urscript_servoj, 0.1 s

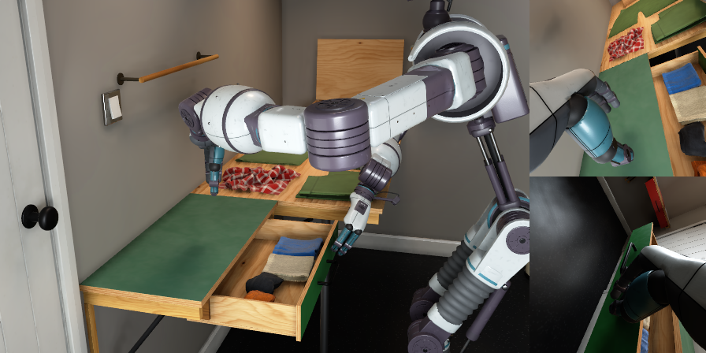R joints 55 46 -93 133 0 -50 3, 348 20 725, 47 -1 -88, 0 100 -1, 4, tips 21 46 154, 30 70 154, 6 71 154. L joints 96 67 -79 107 105 -57 -38, 653 277 998, 0 0 -100, -34 94 0, 80, tips 21 -8 153, 30 -108 154, 5 -108 155. Torso joints 487. Base. Camera 105 1658 1491, 27 -91 -31, -96 -28 -2
servoj([0.9563, 0.8073, -1.6308, 2.3258, 0.0080, -0.8784, 0.0453]) # right
rq_move(246) # right
set_thumb([0.021, 0.046, 0.154]) # right
set_index([0.030, 0.070, 0.154]) # right
set_middle([0.006, 0.071, 0.154]) # right
servoj([1.6687, 1.1773, -1.3721, 1.8605, 1.8255, -0.9998, -0.6690]) # left
rq_move(84) # left
set_thumb([0.021, -0.008, 0.153]) # left
set_index([0.030, -0.108, 0.154]) # left
set_middle([0.005, -0.108, 0.155]) # left
set_torso([0.487])
set_base([0.000, 0.000, 0.0000])

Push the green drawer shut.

servoj([0.9671, 0.8070, -1.6209, 2.3136, 0.0331, -0.8629, 0.0492]) # right
set_thumb([0.022, 0.045, 0.154]) # right
set_index([0.030, 0.071, 0.155]) # right
servoj([1.6684, 1.1765, -1.3722, 1.8593, 1.8259, -1.0000, -0.6695]) # left
set_base([0.000, 0.000, 0.0001])
